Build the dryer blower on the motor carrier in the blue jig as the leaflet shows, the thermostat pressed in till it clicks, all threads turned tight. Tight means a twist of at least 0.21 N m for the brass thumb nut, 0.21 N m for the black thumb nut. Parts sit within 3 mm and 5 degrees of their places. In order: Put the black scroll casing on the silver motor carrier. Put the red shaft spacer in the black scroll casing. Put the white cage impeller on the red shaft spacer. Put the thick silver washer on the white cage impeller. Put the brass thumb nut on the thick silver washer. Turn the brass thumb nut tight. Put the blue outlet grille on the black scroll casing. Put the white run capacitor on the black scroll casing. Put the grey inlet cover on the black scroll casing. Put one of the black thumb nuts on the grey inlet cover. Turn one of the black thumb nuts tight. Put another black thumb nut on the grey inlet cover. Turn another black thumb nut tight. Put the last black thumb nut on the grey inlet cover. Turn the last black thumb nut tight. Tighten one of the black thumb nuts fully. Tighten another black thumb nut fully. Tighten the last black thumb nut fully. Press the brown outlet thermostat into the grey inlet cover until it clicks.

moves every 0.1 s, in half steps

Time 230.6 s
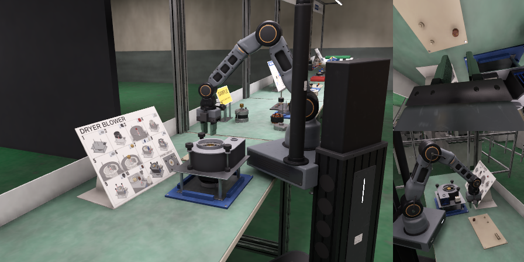C515 R511605619501600500586499449033e572498600

R505580524501504502500
R503578514500502500500
R501566508
R501548502
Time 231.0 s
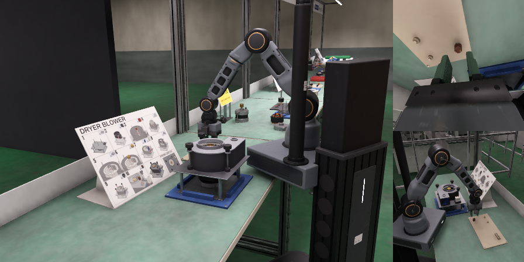C515 R512622623500600499585499447033e562505605

R500528500
R500514500
hold
hold
hold
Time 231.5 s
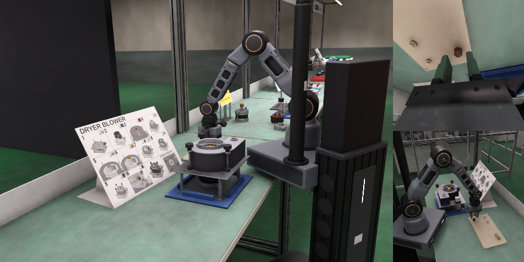C515 R512625623500600499585500447033e560507606

hold
hold
R500512500
R500526500502502499500
R498536501
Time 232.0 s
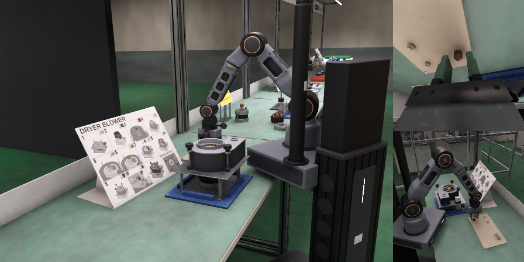C515 R512629623501600500584500446033e558508606

R498536501
R501526502
R501512502
R500504500
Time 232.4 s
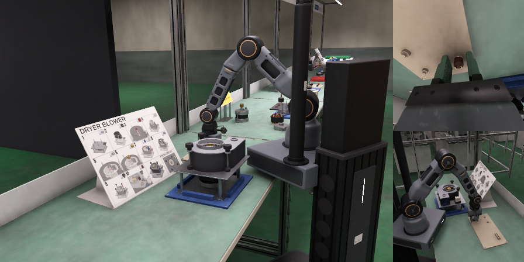C515 R512634623501600500584500446033e555512608

hold
hold
R500500500500500500467
hold
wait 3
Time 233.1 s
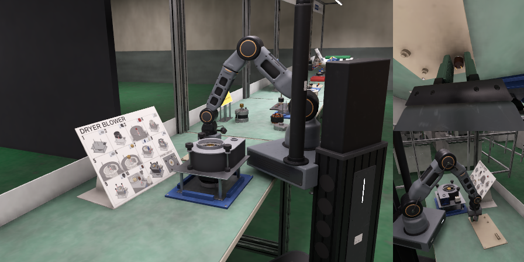C515 R512634623501600500584500446021e555512608

hold
hold
hold
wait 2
R500486500
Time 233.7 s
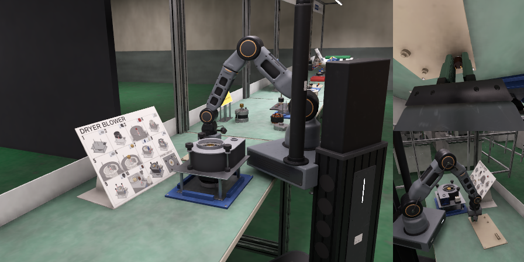C515 R512634623501600500584500446017e555512608

R502468499
R504442494500496500500
R506422487500488500500
R512410470500476500500
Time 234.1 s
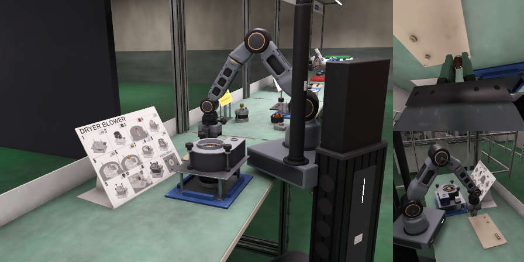C515 R513620621500600500587500452017e562505604

R516408455500466500500
R525418438500452500500
R530430424499440498500
R533442414499434498500
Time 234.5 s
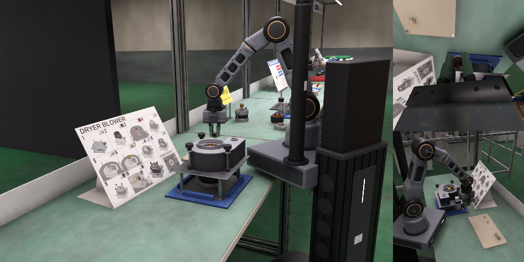C515 R518603607500600501599500488017e578495595

R536450411499430498500
R536454411499428498500
R536452406499426498500
R536452406499426498500
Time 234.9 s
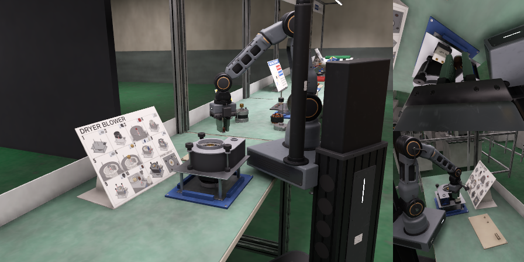C515 R526592587500600501591500541017e592491589

R537454408499426498500
R533458409498428501500
R533466414497432499500
R523496439499452498500
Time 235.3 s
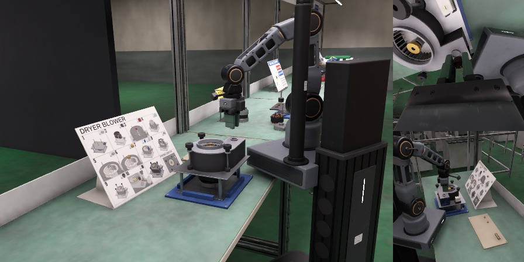C515 R533584569500600501560500580017e603490588

R511526468499476498500
R504528488499490498500
R500514496
hold
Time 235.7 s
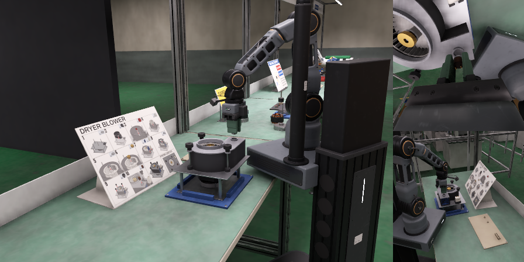C515 R534588566500600501555499584017e600490587

R500502500
hold
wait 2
R500508500500498500500
R502514499
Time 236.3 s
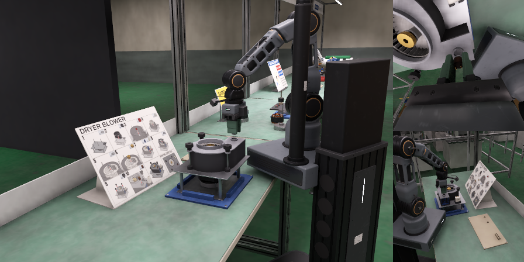C515 R534589566500600501554499584017e600490587

R502518499
R502518499
R500518500
R500516500
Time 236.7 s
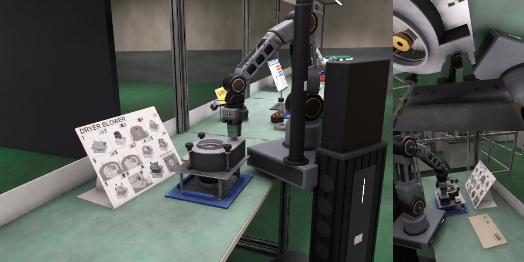C515 R534593566501600501554499584017e597490586

R500514500
R500514500
R500516500
R500518500500498500500
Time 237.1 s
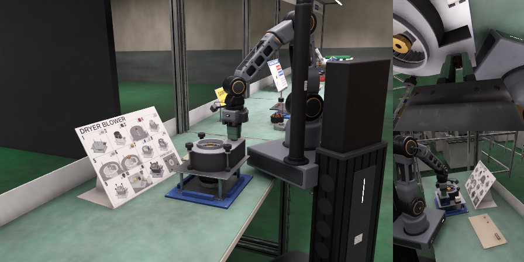C515 R534594566500600500554500584017e596490586

hold
hold
R502510499
R502502499
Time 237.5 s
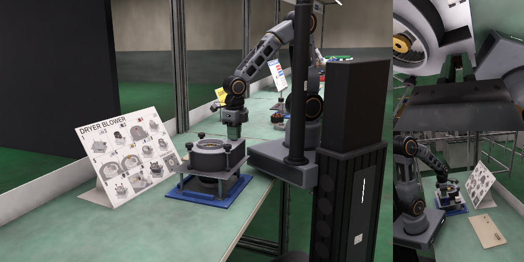C515 R534594566500600500553500585017e597490586

R502498499
R502496499
hold
hold
R502494499500500500512
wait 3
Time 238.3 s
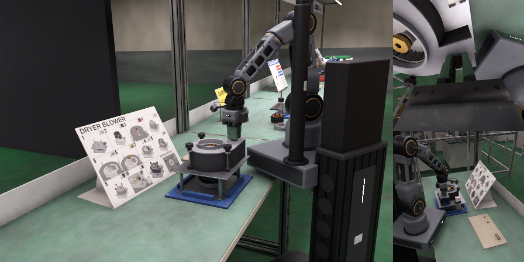C515 R534594566500600500553500585022e597490586

R500496500
hold
hold
hold
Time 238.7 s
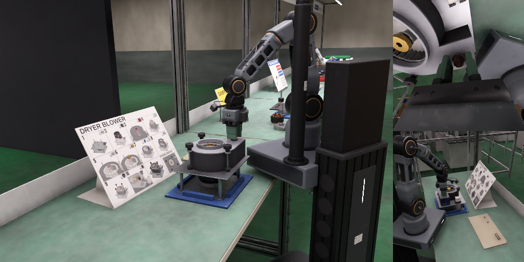C515 R534594566500600500553500585029e597490586

R500490500
R500476500
R502456499
R503438501
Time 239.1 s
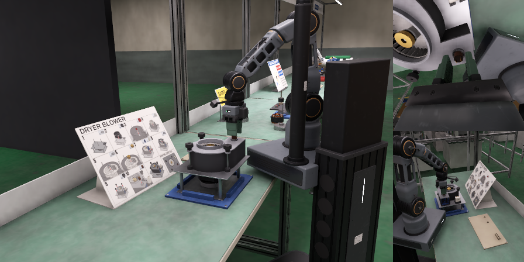C515 R534588566500600500553500585029e601490587

R501426502
R500420500500500500540
R500420500500500500540
R500424500500500500540
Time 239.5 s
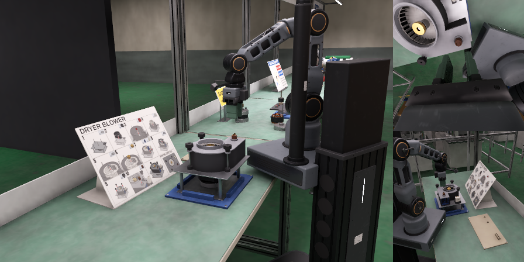C515 R534574566499600500553500585029e610490590

R500440500499500498540
R500460500501500497540
R500478500502500499540
R500490500500500500536
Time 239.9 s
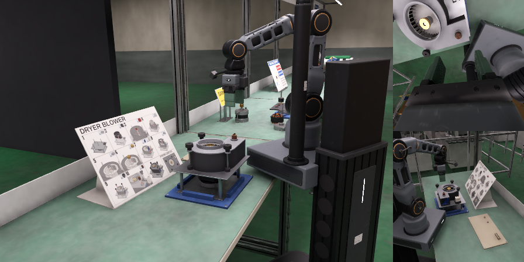C515 R534562566500600501553499585067e612490591

hold
hold
R500500500
hold
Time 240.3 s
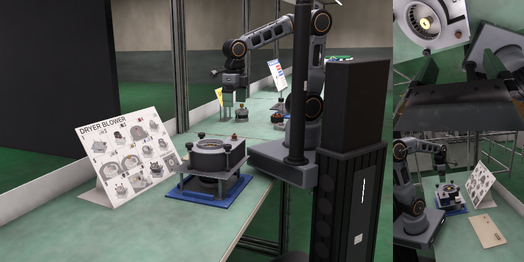C515 R534561566500600500553500585094e612490591

hold
hold
hold
hold
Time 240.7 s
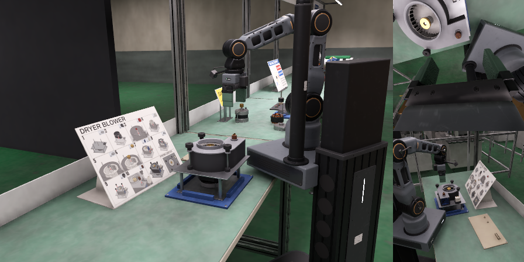C515 R534561566500600500553500585094e612490591

hold
hold
hold
hold
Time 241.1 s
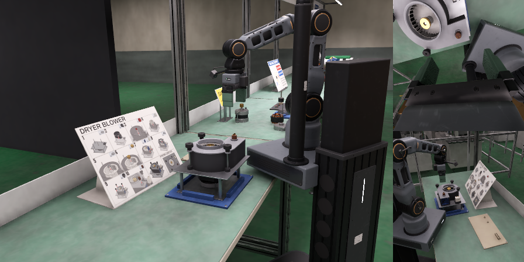C515 R534561566500600500553500585094e612490591

done
